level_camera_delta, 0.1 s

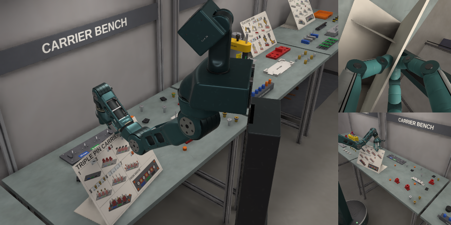R -217 925 1357, 49 87 6, 77 -40 -49, 0, tips 0 -11 152, 5 3 150, -7 4 152. Base. Camera 1174, -1 52 85, 100 1 0

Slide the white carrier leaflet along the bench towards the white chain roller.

R483500471500502500501t500517491i487492491m515490489 B500500500
